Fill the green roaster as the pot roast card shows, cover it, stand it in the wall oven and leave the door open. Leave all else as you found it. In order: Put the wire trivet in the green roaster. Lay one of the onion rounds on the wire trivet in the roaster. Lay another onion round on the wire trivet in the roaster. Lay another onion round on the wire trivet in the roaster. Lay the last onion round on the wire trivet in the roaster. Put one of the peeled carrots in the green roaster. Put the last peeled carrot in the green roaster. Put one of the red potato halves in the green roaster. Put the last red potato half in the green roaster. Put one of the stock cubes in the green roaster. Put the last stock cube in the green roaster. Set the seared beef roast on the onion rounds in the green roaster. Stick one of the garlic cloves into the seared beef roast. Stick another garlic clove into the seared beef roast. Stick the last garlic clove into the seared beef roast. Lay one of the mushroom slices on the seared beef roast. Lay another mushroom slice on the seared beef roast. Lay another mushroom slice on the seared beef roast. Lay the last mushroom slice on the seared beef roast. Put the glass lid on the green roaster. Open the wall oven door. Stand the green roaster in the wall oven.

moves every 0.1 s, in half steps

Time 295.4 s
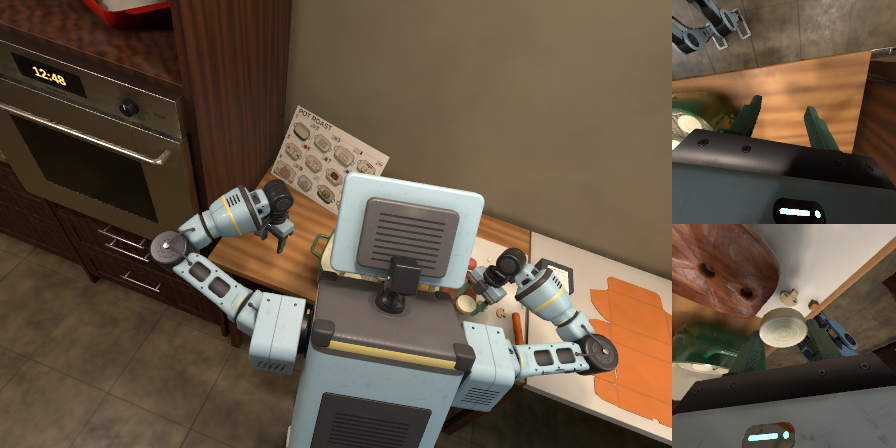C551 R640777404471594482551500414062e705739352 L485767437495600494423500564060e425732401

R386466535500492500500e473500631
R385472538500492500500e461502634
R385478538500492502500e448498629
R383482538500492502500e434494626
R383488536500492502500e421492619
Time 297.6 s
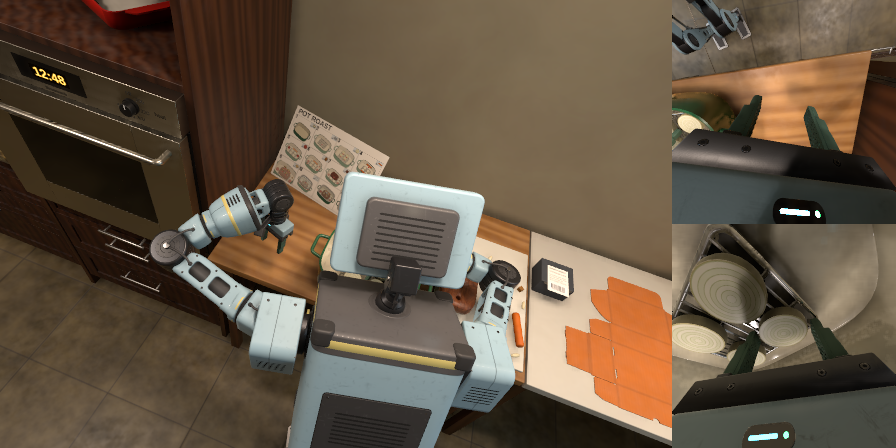C551 R576800424474594478565500424071e663753414 L485767437495600494423500564060e425732401

R504462502
R514432503500504498500
R531410506500508496476e522446494
R559408513502512494500e541440481
R588424519501518492500e557452463
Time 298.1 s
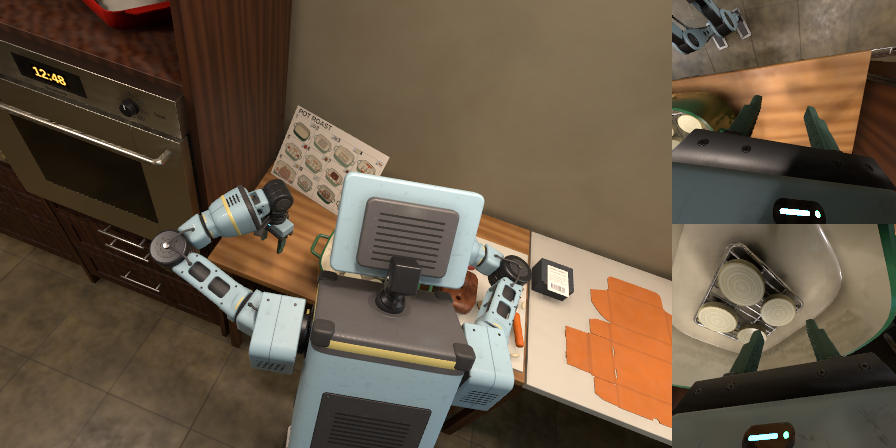C551 R583782426475595480560499420053e668742412 L485767437495600494423500564060e425732401

R610448523499524490500e564466451
R621468526499526488500e566474442
R625484528501526486500
R625490530501528486500
R627494528501528488500
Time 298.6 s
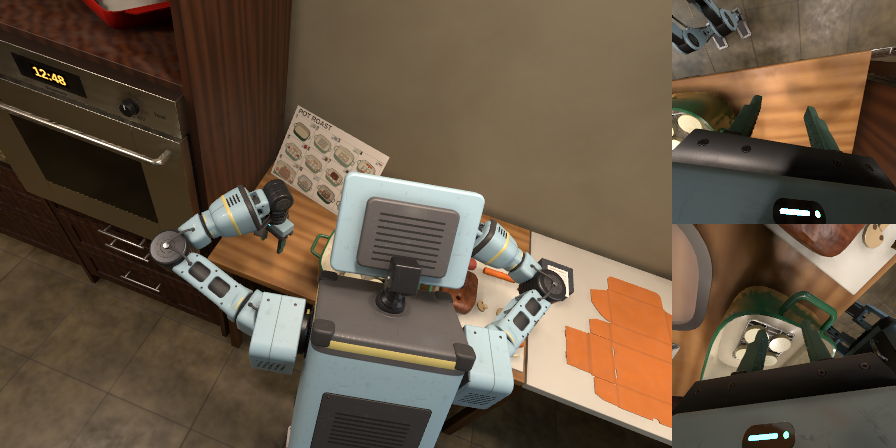C551 R614773433481597486539494408047e685736397 L485767437495600494423500564060e425732401

R627496528501528488500
R627500528503528488500e538494445
R625504528503528488500e530494451
R627506528503528488500e526498454
R625510528503528488500e521500460
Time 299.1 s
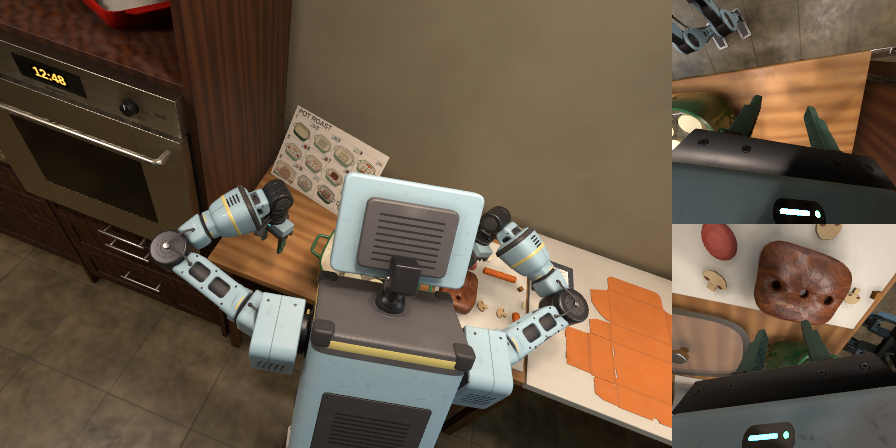C551 R648773441488599492513493401047e695736382 L485767437495600494423500564060e425732401

R627516528505528490500e519502462
R625518528505528490500e514502471
R625518528505528490500
R621522528505526490500
R611534527505524490500
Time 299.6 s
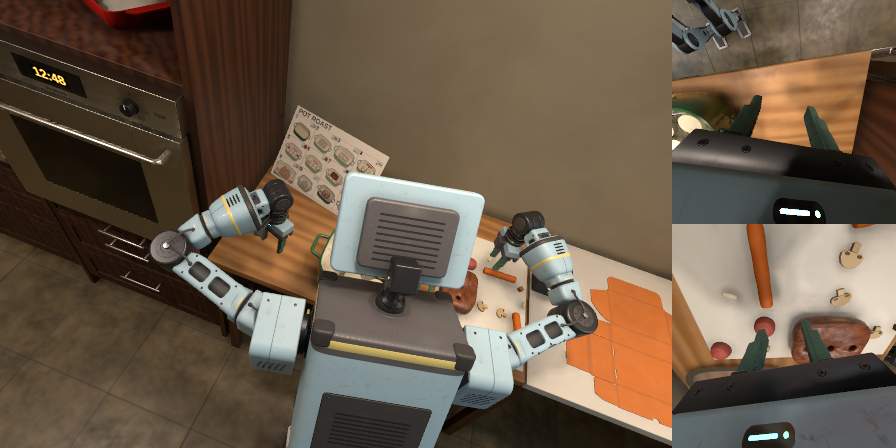C551 R682778448496600498487497401047e699737375 L485767437495600494423500564060e425732401

R596542524503522490500
R557544515502514494500
R521540506
R502524502502500498500
R500508502
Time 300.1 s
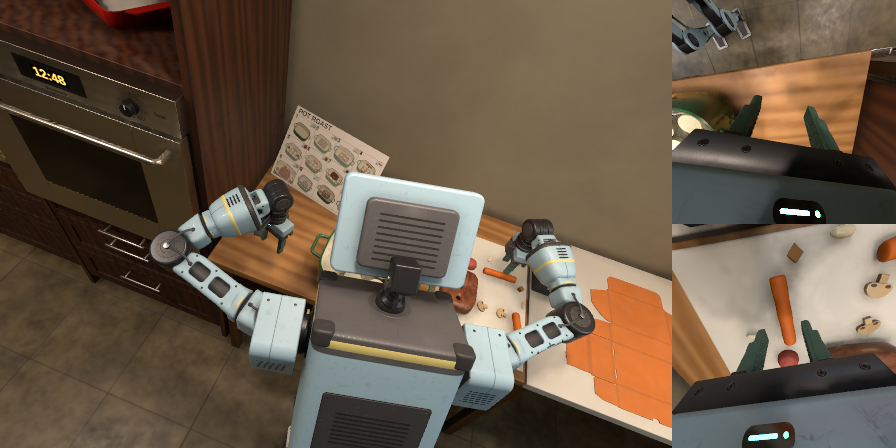C551 R696788451500600499477499403047e699740375 L485767437495600494423500564060e425732401

hold
hold
R498512500500502500497
R500526498
R502548498500504500500
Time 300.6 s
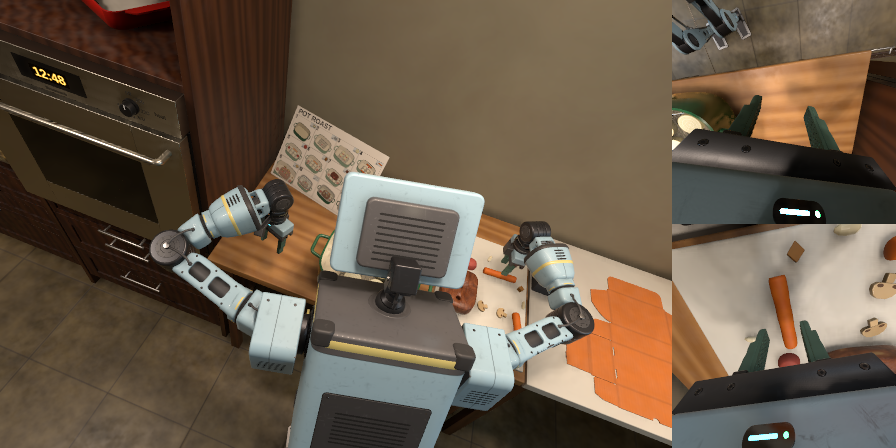C551 R696792451500600500475500403044e699741374 L485767437495600494423500564060e425732401

R502560498502504502497e503508492
R500554498502504502500e502510496
R500534498500502500497e500508498
R500516498
R500506500500500500497
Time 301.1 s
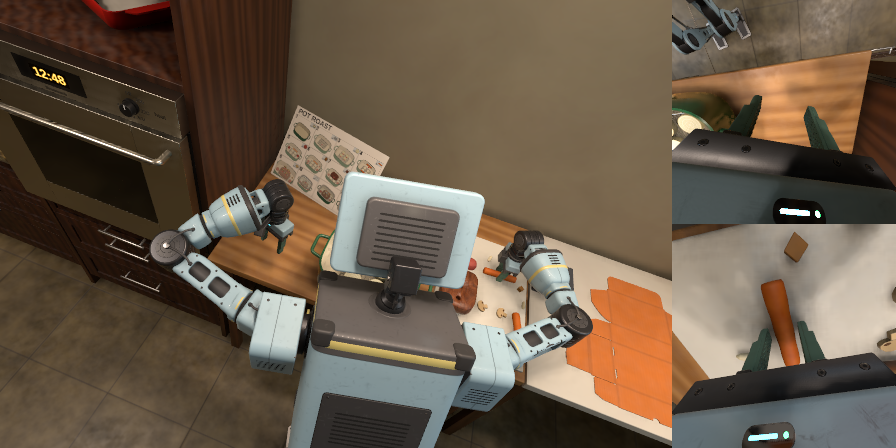C551 R696802450500600500473500404035e699743374 L485767437495600494423500564060e425732401

hold
R500500500500500500497
hold
R500500500500500500497
hold
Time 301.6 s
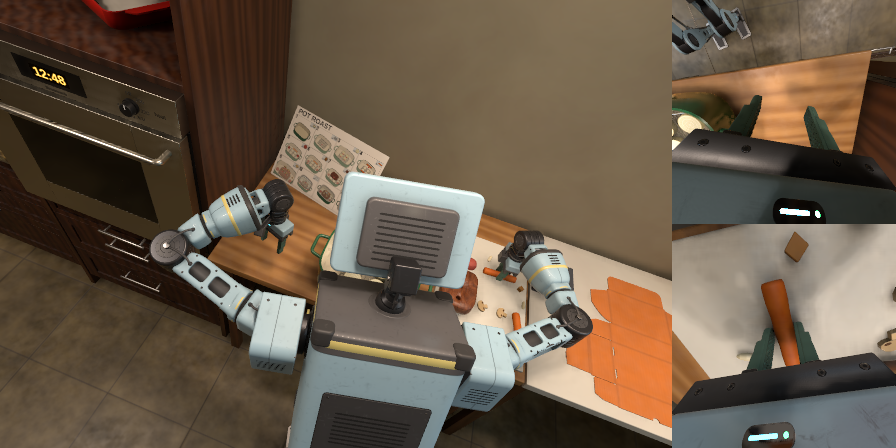C551 R696802451500600500473500404029e699743374 L485767437495600494423500564060e425732401

R500500500500500500497
hold
R500500500500500500497
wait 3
R498484500
R490468501
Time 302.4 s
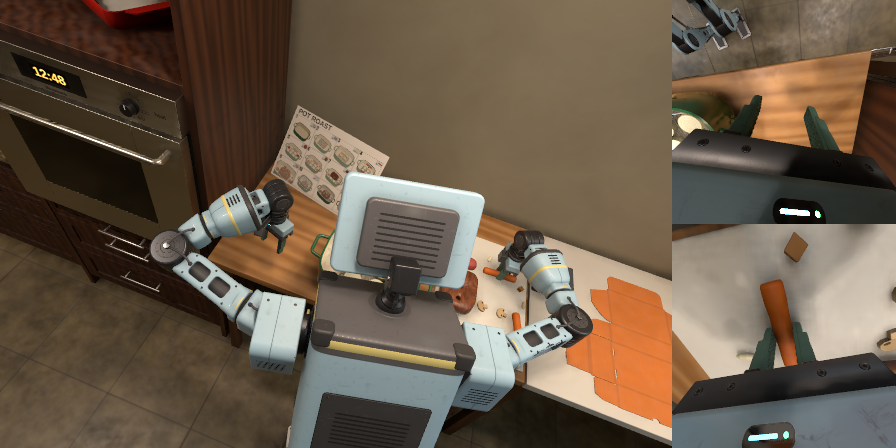C551 R696801450500600500473500404025e699743374 L485767437495600494423500564060e425732401

R466452501502502500500
R438444503
R412446505502502498500
R394454507
R386460507502502500500e486486531
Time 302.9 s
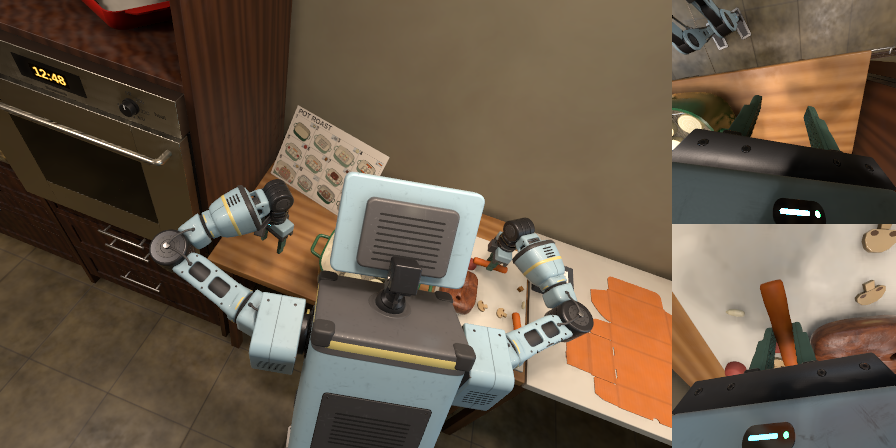C551 R678788451501600502472502404025e698740377 L485767437495600494423500564060e425732401

R386462507504502500500
R386464505
R386464505502502500500
R384470505502502500500
R384472505502502500500e459484560
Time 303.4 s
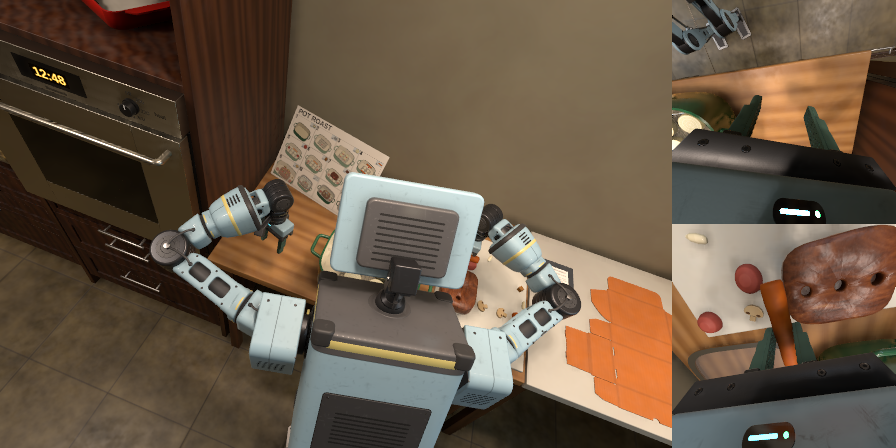C551 R647778453502600504470505405025e691737390 L485767437495600494423500564060e426733401

R384474507502502500500e453480560
R382476508504502500500e445482563
R382480506e439484563
R382484506502502500500e433486562
R382486506502502500500e425486560
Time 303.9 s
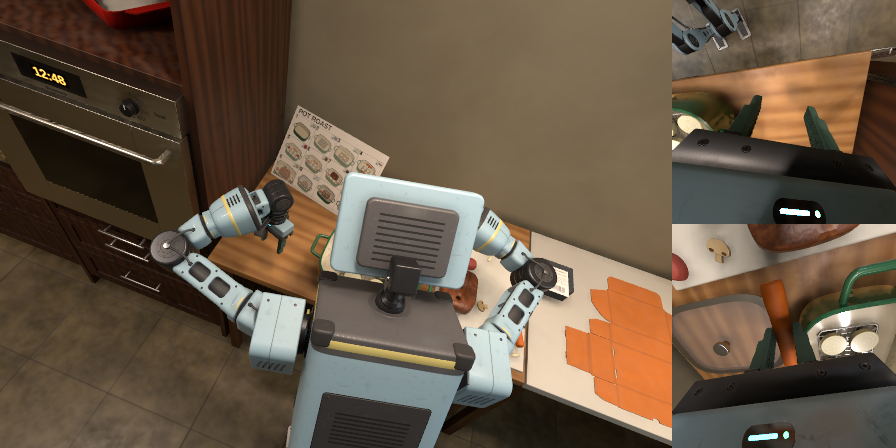C551 R615772455503600507468507405025e675732407 L485767437495600494423500564060e425732401

R380488506504502500500
R382492506504502500500
R384494507504502500500
R394508507
R410522503502502500500e428498528
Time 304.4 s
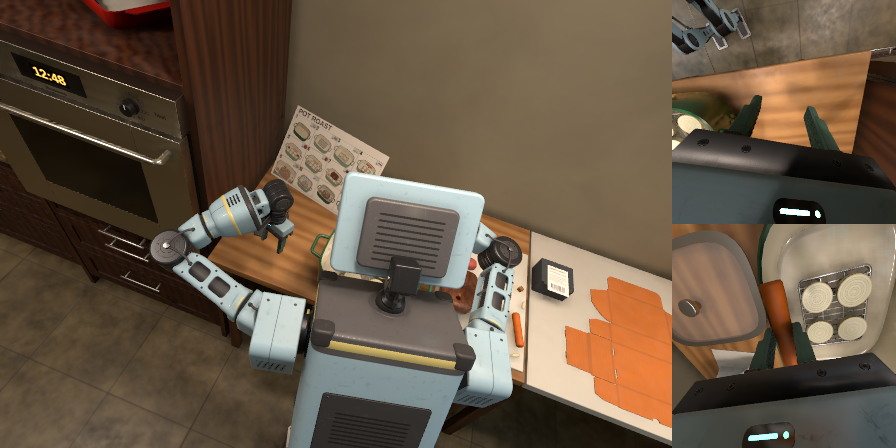C551 R587771456504599509467510406025e651730420 L485767437495600494423500564060e425732401

R446532502e457506516
R478530502
R498520500
hold
R500500500
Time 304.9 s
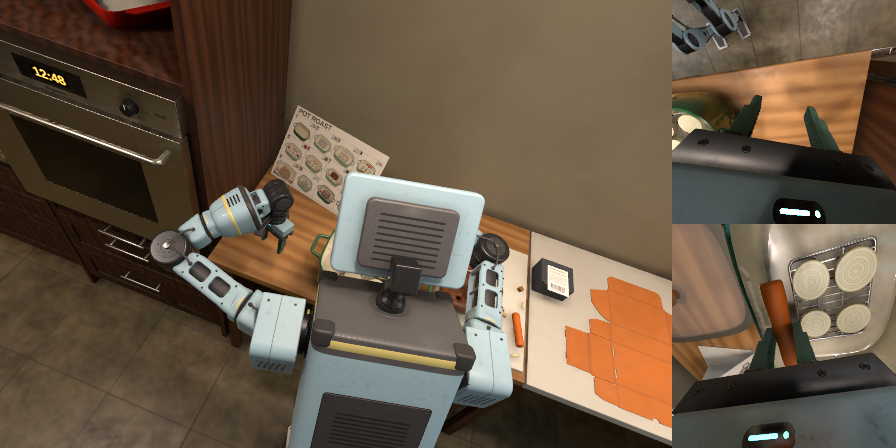C551 R577777457504599510466511407025e646732422 L485767437495600494423500564060e425732401

hold
R500502500
R500514500
R500532500
R498562502
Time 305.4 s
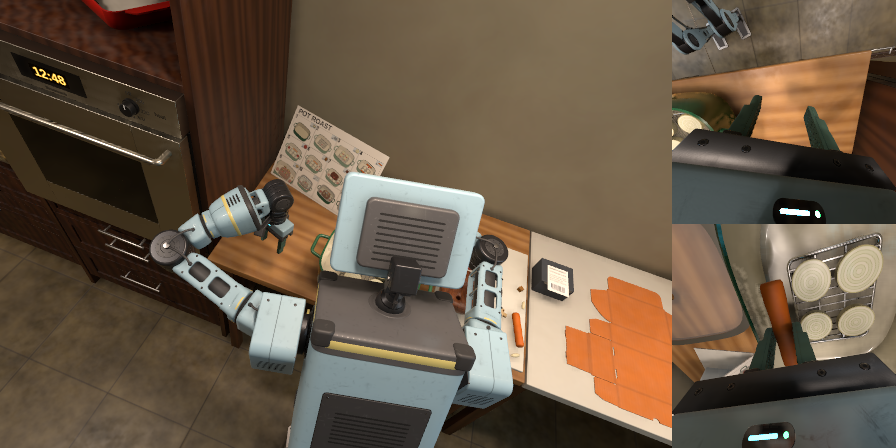C551 R577782457504599510466511407025e646734422 L485767437495600494423500564060e425732401

R498584504500498500500
R498586502
R498570500
R500546500
R500526500500500500505e500508500
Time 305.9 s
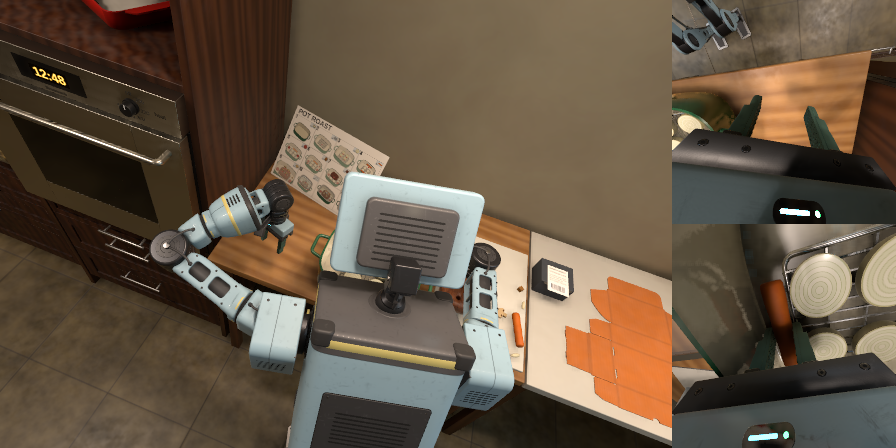C551 R577799457504599510467510406025e646745422 L485767437495600494423500564060e425732401

R500510500e502498500
R500502500
R500500500
hold
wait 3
R500500498
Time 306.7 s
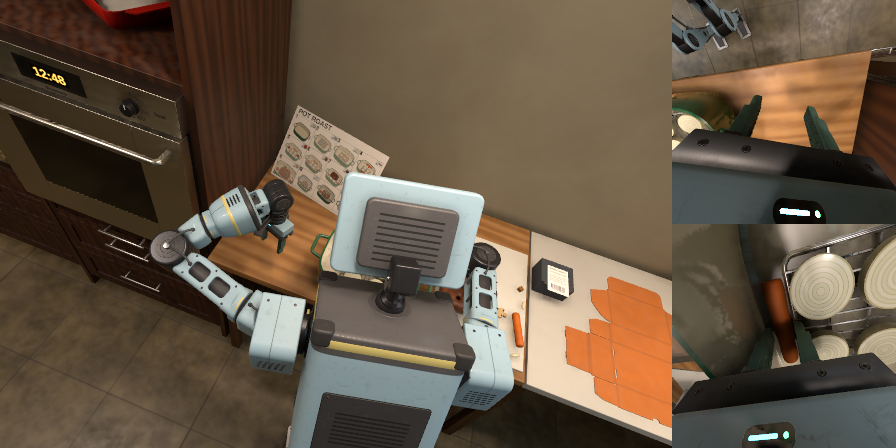C551 R577801457504599510467510406030e646744422 L485767437495600494423500564060e425732401

hold
hold
hold
E492503
E469509
E442517
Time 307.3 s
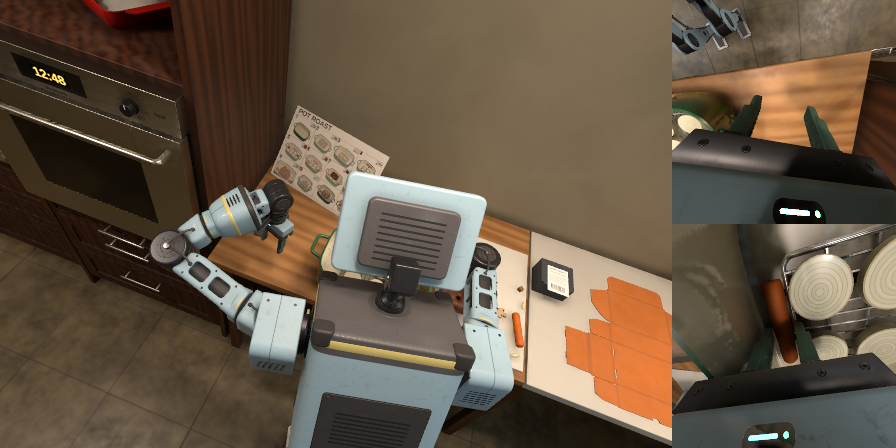C551 R577801457504599510467510406030e646744422 L485767437495600494423500564060e425732401

E425522
E431521
E455514
hold
hold
